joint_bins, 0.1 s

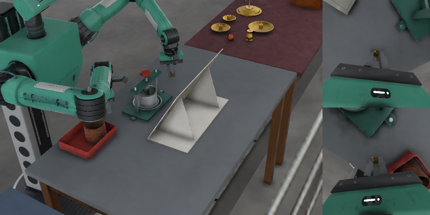R joints 95 6 -101 125 -92 78 -107, 310 62 50, 0 0 -100, 72 -69 0, 16. L joints -46 107 31 118 -87 71 -23, 459 435 47, 0 0 -100, -88 -48 0, 16. Torso joints 522. Camera 1230 -1259 1212, -36 72 -59, 91 41 -5

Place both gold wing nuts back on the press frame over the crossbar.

134 130 138 129 139 133 130 1 139 127 130 128 136 139 146 0 128
